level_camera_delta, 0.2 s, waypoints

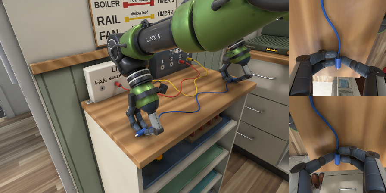R 363 333 679, 3 100 2, -62 0 79, 10, tips 0 -16 128, 12 10 130, -12 12 131. L -15 333 376, -3 100 -3, 61 -1 -79, 9, tips 0 15 128, 12 -10 130, -12 -12 131. Base. Camera 332, -2 50 87, 100 4 0

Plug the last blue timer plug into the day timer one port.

R500505500501500500495t500504498i500497498m500494497 L500505500500500501491t500488493i500507495m500510494 B500500500
